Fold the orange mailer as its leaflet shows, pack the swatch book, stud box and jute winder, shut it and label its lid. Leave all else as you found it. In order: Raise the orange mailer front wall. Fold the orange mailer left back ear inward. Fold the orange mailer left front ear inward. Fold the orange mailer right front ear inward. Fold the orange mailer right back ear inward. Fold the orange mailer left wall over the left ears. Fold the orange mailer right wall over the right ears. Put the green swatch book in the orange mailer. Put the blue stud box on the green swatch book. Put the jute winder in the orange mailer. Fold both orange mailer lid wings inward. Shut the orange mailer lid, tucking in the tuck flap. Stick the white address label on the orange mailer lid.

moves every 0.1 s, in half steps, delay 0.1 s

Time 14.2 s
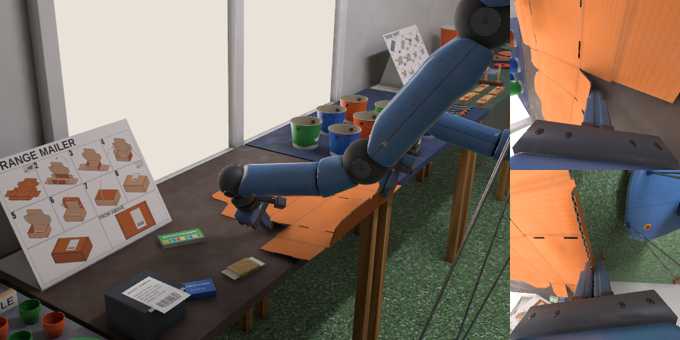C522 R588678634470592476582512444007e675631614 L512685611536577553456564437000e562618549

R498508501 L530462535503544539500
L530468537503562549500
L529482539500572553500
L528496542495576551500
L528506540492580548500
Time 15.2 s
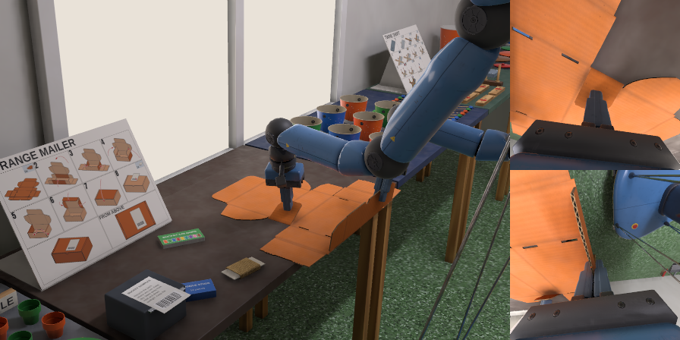C522 R587679635476593471582504443007e672631615 L526686630509599512411503545000e574618565

L506510499498516505540
L528492480509500500540
L555476466519496498540
L565460450524496500540
L563448437528496498540
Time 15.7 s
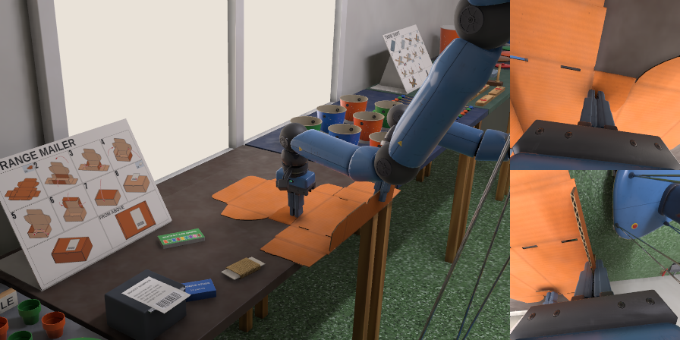C522 R587679635476593471582504443007e672631615 L534685626506598517417495556019e585626552

L555442428530494497540
L540438421530494497500
L535442415523496498500
L537448410
L545460408
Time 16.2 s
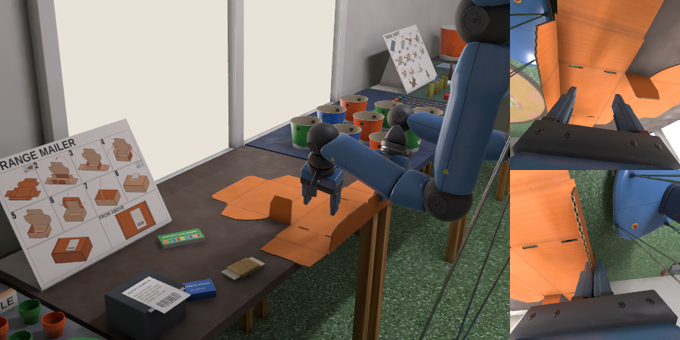C522 R587679635476593471582504443007e672631615 L547669604506591540415483550066e605631529

L554478408
L563492409
L568500410
L556526432494504492500
L532568465484510476500
